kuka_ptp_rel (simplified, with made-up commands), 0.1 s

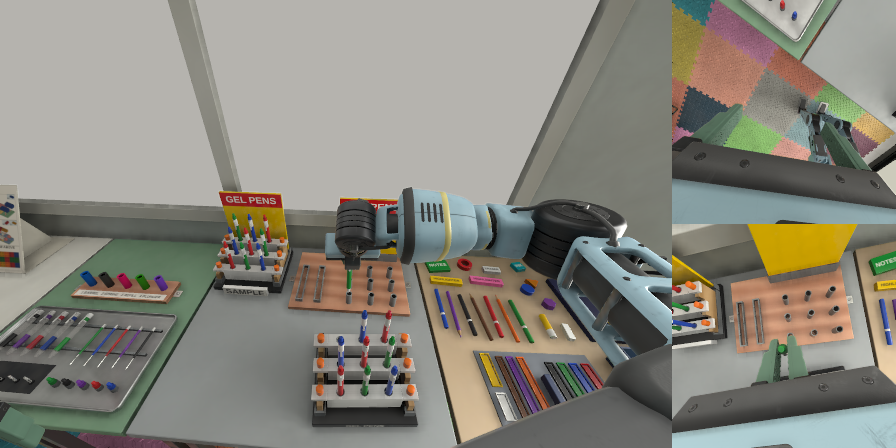R joints 94 36 -92 102 -127 82 -94, 553 -183 203, 48 -14 -87, -28 -96 0, 11. L joints 108 83 -98 128 -91 88 -135, 327 382 237, 1 0 -100, 0 -100 0, 110. Torso joints 501. Base. Head -16 36. Camera 119 -24 648, 78 -22 -59, -27 -96 0

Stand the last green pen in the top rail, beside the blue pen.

R: PTP_REL {A1 -0.02, A2 -0.09, A3 0.00, A4 4.25, A5 -0.20, A6 2.61, A7 3.46}
R: GRIP(8.8)
L: PTP_REL {A1 0.01, A2 -0.02, A3 0.01, A4 0.03, A5 0.00, A6 0.02, A7 0.05}
